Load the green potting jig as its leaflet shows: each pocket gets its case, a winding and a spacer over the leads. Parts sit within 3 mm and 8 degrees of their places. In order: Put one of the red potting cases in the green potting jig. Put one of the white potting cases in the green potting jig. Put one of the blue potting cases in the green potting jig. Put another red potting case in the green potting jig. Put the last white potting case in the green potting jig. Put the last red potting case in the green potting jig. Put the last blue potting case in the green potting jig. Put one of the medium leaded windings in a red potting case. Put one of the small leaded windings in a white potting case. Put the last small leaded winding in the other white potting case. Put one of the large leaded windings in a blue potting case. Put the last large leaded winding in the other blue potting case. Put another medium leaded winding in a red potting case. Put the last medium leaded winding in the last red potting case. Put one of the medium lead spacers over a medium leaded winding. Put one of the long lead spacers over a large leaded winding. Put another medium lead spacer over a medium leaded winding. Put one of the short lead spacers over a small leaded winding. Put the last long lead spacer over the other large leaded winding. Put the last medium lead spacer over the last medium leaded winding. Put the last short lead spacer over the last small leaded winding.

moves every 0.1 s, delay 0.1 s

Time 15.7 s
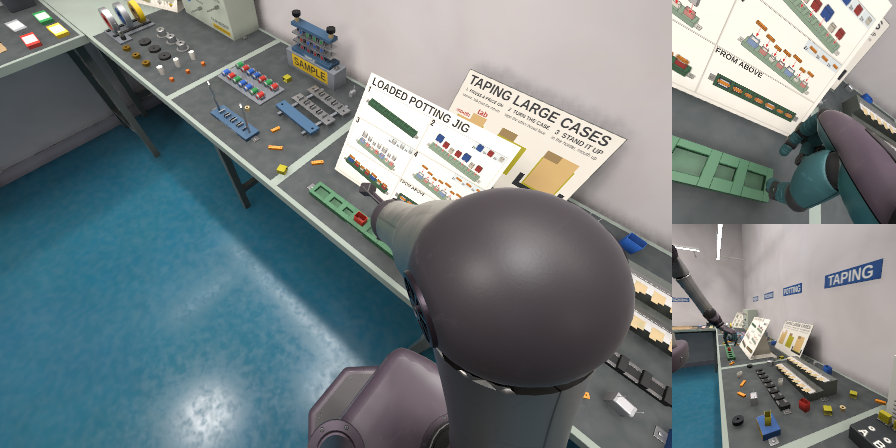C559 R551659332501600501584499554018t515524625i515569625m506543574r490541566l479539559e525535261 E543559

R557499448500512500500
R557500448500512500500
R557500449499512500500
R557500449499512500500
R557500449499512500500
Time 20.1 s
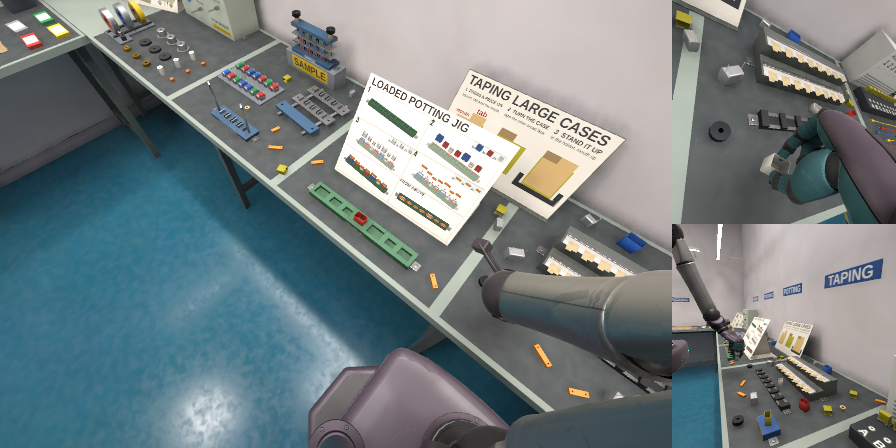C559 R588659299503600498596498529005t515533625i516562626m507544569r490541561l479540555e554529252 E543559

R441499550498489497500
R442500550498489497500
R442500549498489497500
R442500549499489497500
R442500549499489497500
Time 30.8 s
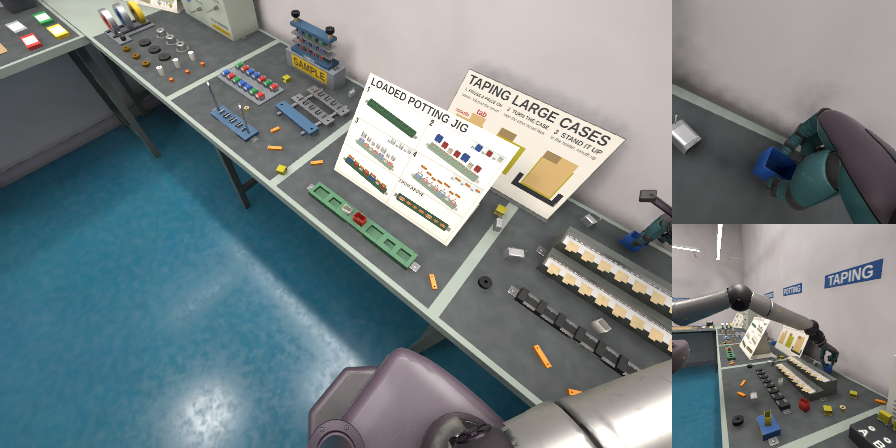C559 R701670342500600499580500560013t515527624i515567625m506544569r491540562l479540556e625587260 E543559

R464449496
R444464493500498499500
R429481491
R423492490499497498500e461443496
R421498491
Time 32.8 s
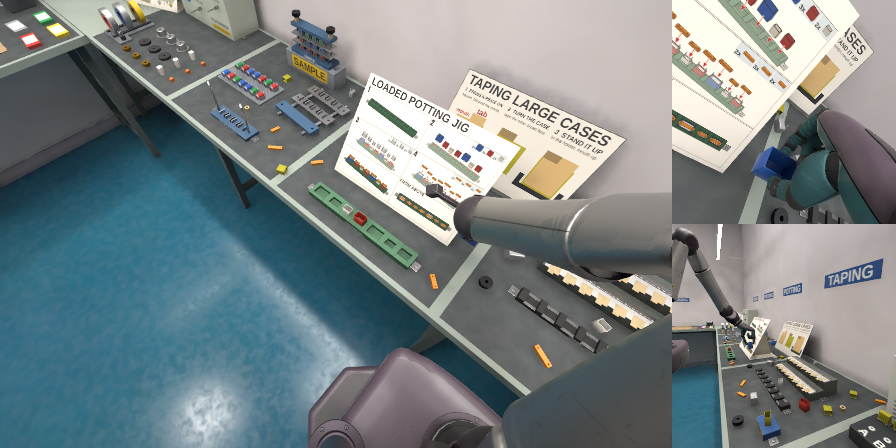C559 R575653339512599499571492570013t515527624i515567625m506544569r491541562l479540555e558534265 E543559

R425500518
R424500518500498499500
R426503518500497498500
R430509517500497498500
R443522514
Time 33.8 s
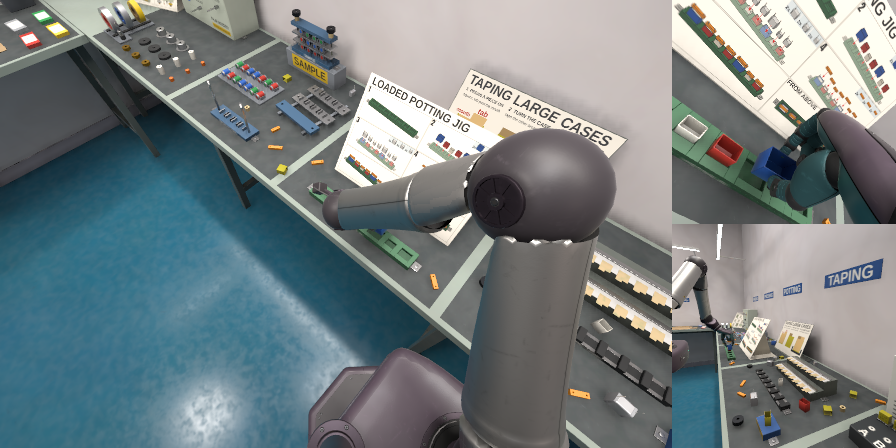C559 R528667351516599499567489573013t515527624i515567625m506544569r491541562l479540555e541550289 E543559

R500501499
hold
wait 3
R501499498
hold
hold
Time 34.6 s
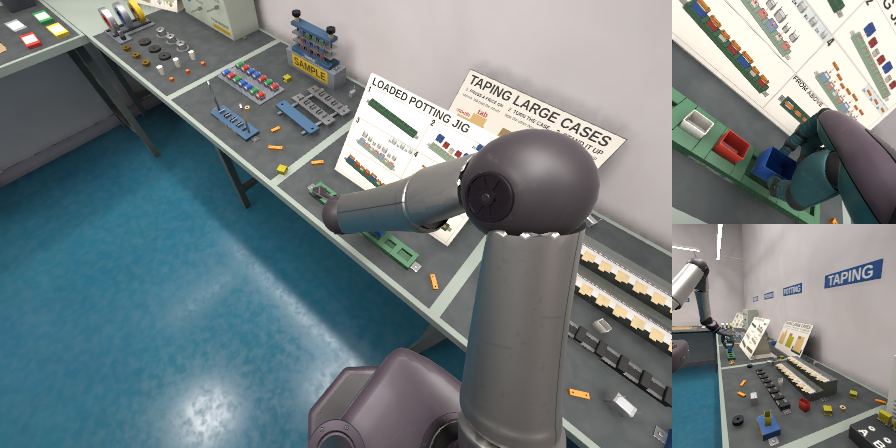C559 R528668351516599500567489573013t515527624i515567625m506544569r491541562l479540555e541550289 E543559

hold
R500501499
R500503499501500500500
R499504499
R499504499
R498503500499500501500
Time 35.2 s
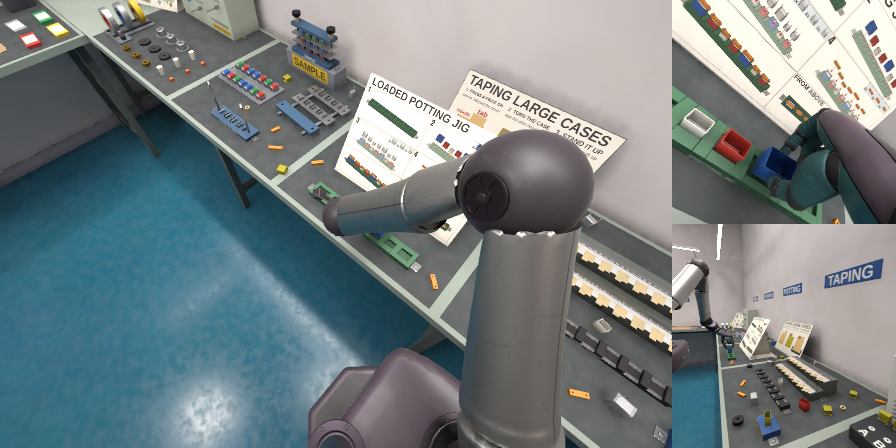C559 R527670351516599500567489573013t515527624i515567625m506544569r491541562l479540555e540551290 E543559

R498504500498500504500
R502506499499500510500
R506508498501500514500
R507506498501501512500
hold
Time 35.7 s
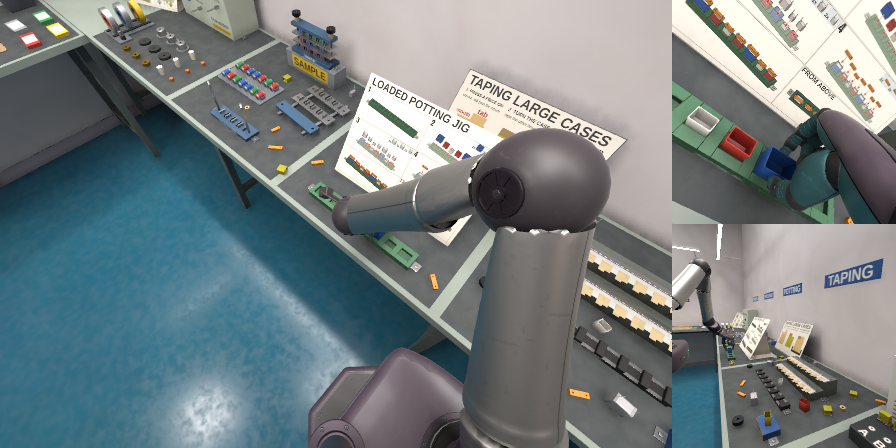C559 R528673351503600500568498573013t515527624i515567625m506544569r491541562l479540555e545550290 E543559

hold
hold
hold
Rt501503500r500500499
Rt500501500i500499500
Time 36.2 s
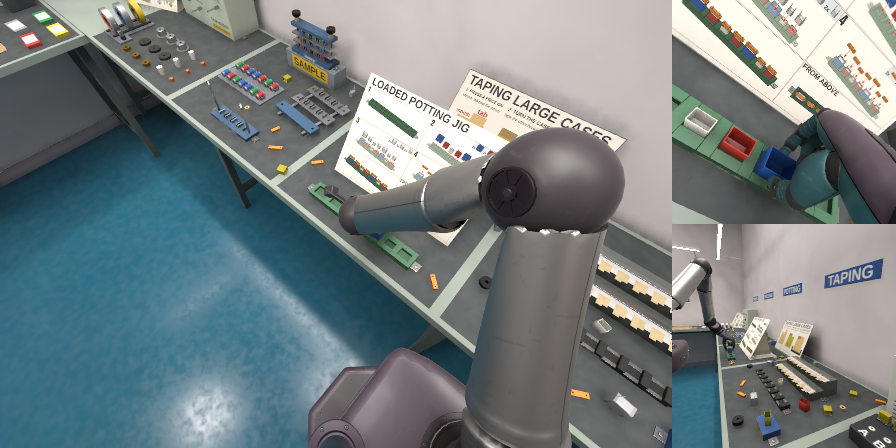C559 R528673351501600500568500573013t515527624i515567625m506544569r491541561l479540555e546550290 E543559

Rt500499500i500501500r500500501
Rt500497500i500503500r500500501
hold
hold
R500497499t500496500i500504500m500500502r500500502l500500502
R501487498t500496500m500499503l500499502
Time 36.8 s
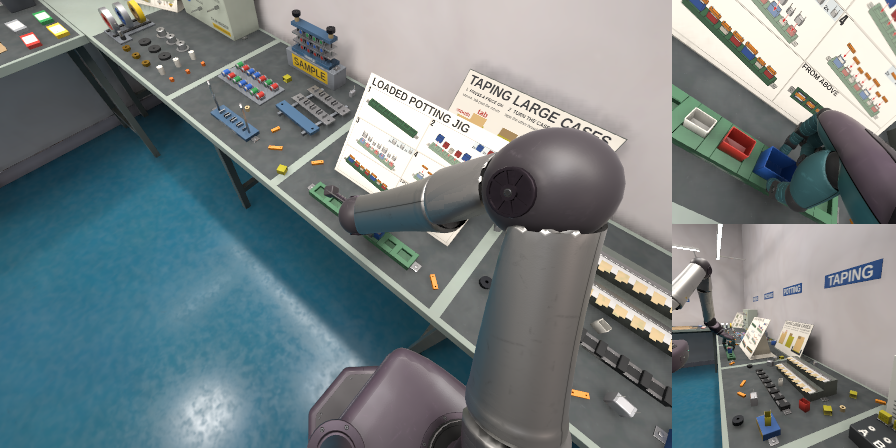C559 R528673351501600500568500573018t515524624i515570625m506543569r491541562l479540555e546550290 E543559

R504477496m500499503l500499503
R519473488501499501500m500500502r499500502l500500502
R535475479501498501500m500500502
R552484469501498501500m500501502r500500502l500500501
R561492464502497502500t500502500m500501502
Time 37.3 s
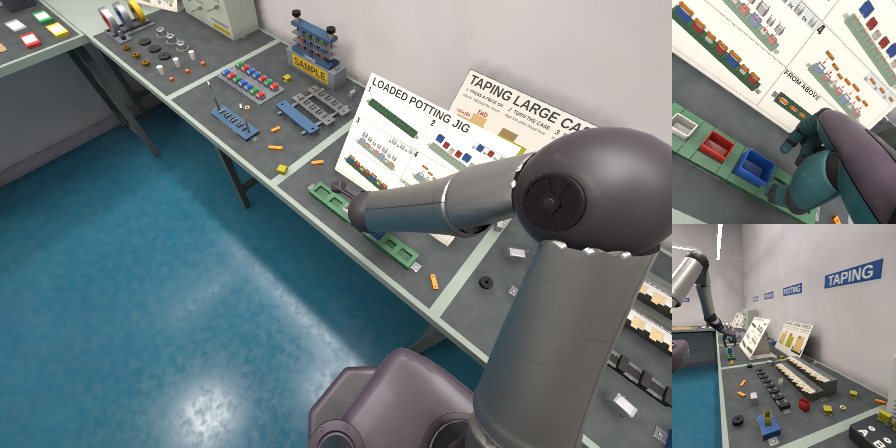C559 R536664347500600501567500574023t515520624i515573625m506543573r490541565l478539559e551541278 E543559

R566498461t501506499i501496499m500501500r500500499l501500500
R567499461502497502500t500501500i500500501m500500501r500499500l501500501e521484467
R567499461501498502500t500503500i500497500m500500499r500500499l500500499e522487468
R567500460501497502500t500498500i500501500m500500501r500500501l500500501
R566500460501498502500i500499500
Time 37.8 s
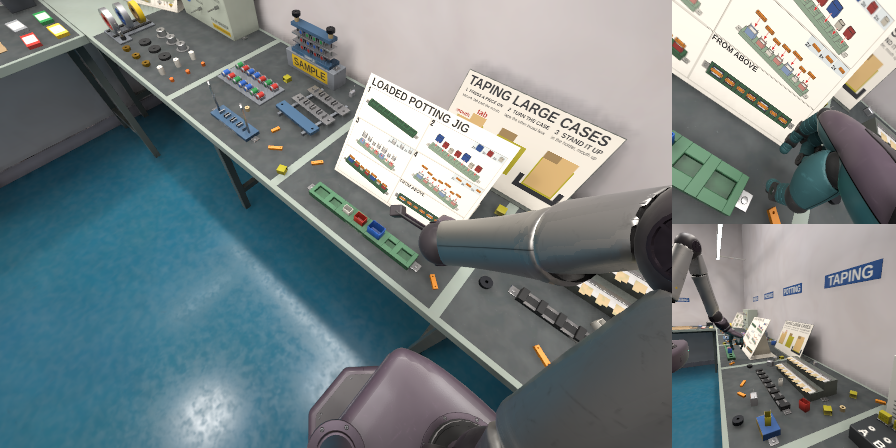C559 R566663331497600503564500576019t515524624i515572625m506543573r490540565l479539559e561533263 E543559

R564500461501498502500t500498500m500500501l500500501
R561500464501498502500
R557500466501497501500
R552500469502498501500e536502468
R547500472501498501500e536505465
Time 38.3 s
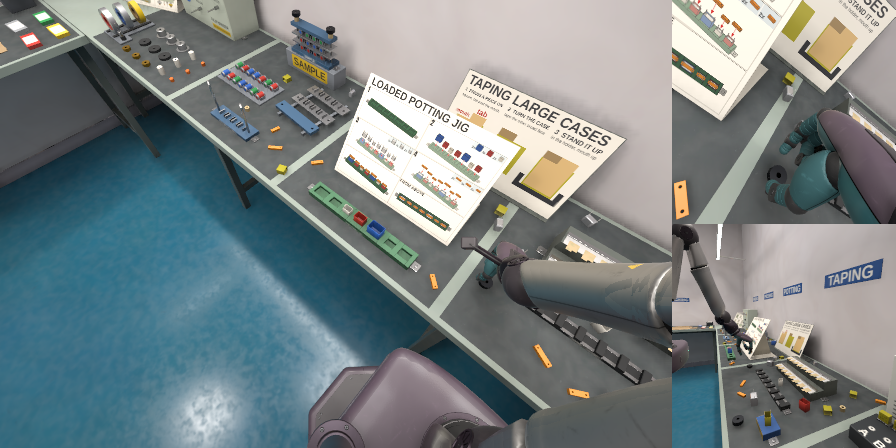C559 R593663315494600505561500579021t515522624i516572626m506543574r490540566l478539560e576532249 E543559

R542500474501498501500e538508461
R542499475501498501500e539511455
R545499473502498501500e539514449
R550499471e535517445
R556499468502498501500e530520444
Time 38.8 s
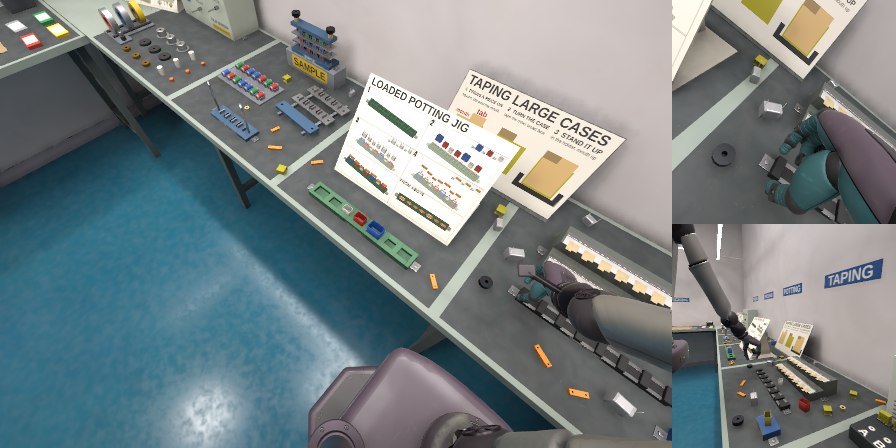C559 R613663303492599506559500581021t515522624i516572626m506543574r490540566l478539560e592538229 E543559

R561499464501498502500e524520448
R565499462501498502500e519519457
R566499461502498502500e514516471
R566500461502498502500e512512487
R566499462502497502500e512509502
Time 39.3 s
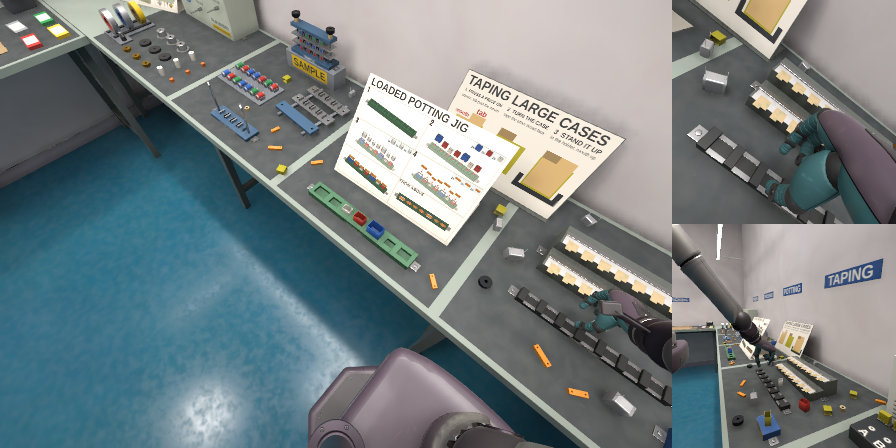C559 R641663287488599508557500582021t515522624i516572626m506543574r490540566l478539560e601545212 E543559

R566499462501497502500e515509513
R567499462501497502500e519512520
R567499462501497501500e523518515
R566499462501497501500e527525511
R563502463501498502500e529530507
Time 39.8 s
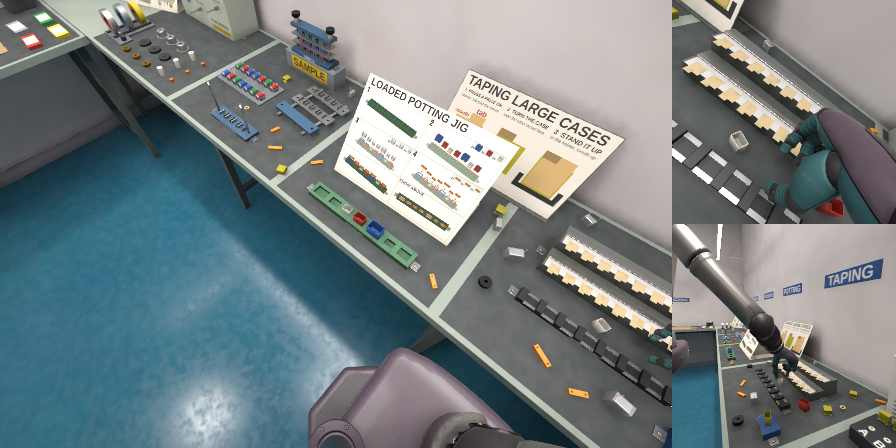C559 R671663270485598509552500585021t515522624i516572626m506543574r490540566l478539560e610552218 E543559

R557506466501498502500e531535505
R544512474e527533507
R526518485e520526506
R510517494e512517504
R502510498e506508502
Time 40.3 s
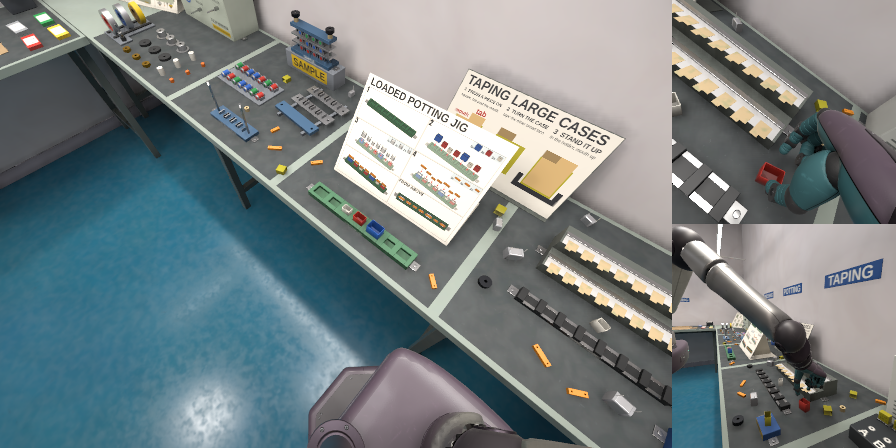C559 R691668258482598510550501586021t515522624i516572626m506543574r490540566l478539560e620565221 E543559

R499503499
hold
hold
hold
R499499500
hold
